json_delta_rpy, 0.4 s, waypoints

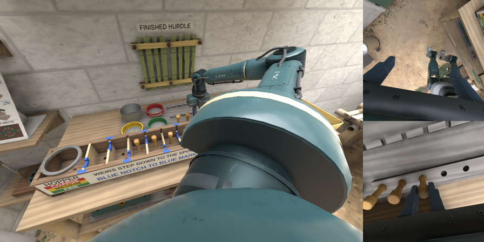R 287 -598 87, -2 -1 -100, -67 -74 2, 21. L 347 316 466, 0 0 -100, 0 -100 0, 110. Base. Head -59 42. Camera 72 -72 542, 38 -64 -67, -86 -51 0

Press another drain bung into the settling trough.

{"right": {"position": {"x": -0.1, "y": -0.1, "z": 9.0}, "rotation": {"roll": 0.1, "pitch": 0.0, "yaw": 0.0}, "grip": 0.00}, "left": {"position": {"x": -0.1, "y": 0.0, "z": -0.1}}}
